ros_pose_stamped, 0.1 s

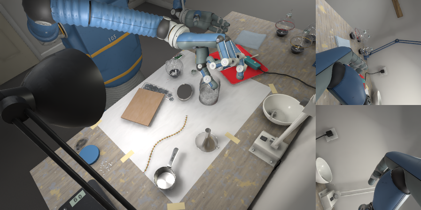R 903 3 243, 73 -32 -61, 68 46 57, 44, tips 27 27 197, 26 123 198, 10 70 119, -19 65 106. L 565 404 147, 79 -59 17, -62 -74 28, 154, tips 26 17 196, 37 -167 198, 7 -168 200, -22 -169 194. Camera 1121 -464 749, -51 35 -79, 70 70 -14
right_pose: {position: {x: 0.9034, y: 0.0028, z: 0.2432}, orientation: {x: 0.513, y: 0.735, z: 0.084, w: 0.435}}
right_gripper: {position: 0.0439}
right_thumb: {thumb_x: 0.0270, thumb_y: 0.0268, thumb_z: 0.1967}
right_index: {index_x: 0.0263, index_y: 0.1229, index_z: 0.1981}
right_middle: {middle_x: 0.0105, middle_y: 0.0704, middle_z: 0.1194}
right_ring: {ring_x: -0.0186, ring_y: 0.0647, ring_z: 0.1061}
left_pose: {position: {x: 0.5650, y: 0.4038, z: 0.1472}, orientation: {x: 0.632, y: -0.116, z: 0.684, w: 0.344}}
left_gripper: {position: 0.1536}
left_thumb: {thumb_x: 0.0265, thumb_y: 0.0173, thumb_z: 0.1964}
left_index: {index_x: 0.0371, index_y: -0.1670, index_z: 0.1985}
left_middle: {middle_x: 0.0070, middle_y: -0.1677, middle_z: 0.1996}
left_ring: {ring_x: -0.0221, ring_y: -0.1686, ring_z: 0.1937}

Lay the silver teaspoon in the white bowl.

right_pose: {position: {x: 0.9032, y: 0.0016, z: 0.2429}, orientation: {x: 0.516, y: 0.735, z: 0.076, w: 0.433}}
right_gripper: {position: 0.0443}
right_thumb: {thumb_x: 0.0270, thumb_y: 0.0269, thumb_z: 0.1967}
right_index: {index_x: 0.0261, index_y: 0.1226, index_z: 0.1981}
right_middle: {middle_x: 0.0105, middle_y: 0.0705, middle_z: 0.1196}
right_ring: {ring_x: -0.0186, ring_y: 0.0648, ring_z: 0.1055}
left_pose: {position: {x: 0.5653, y: 0.4037, z: 0.1472}, orientation: {x: 0.632, y: -0.116, z: 0.685, w: 0.343}}
